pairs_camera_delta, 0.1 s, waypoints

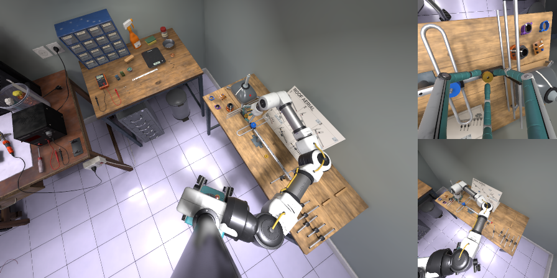R 269 -166 1065, -15 10 98, 22 -97 13, 35, tips 0 -24 199, 20 12 200, -21 12 200. Base. Camera 1035, -1 -36 -93

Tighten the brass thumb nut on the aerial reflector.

position x=-1 y=+0 z=+0 rotation rx=-0.1 ry=-0.5 rz=-16.4 grip=-1 thumb thumb_x=+0 thumb_y=+0 thumb_z=+0 index index_x=-1 index_y=-1 index_z=+0 middle middle_x=+0 middle_y=+1 middle_z=+1 | base forward=+0 left=+0 turn_left=+0.0
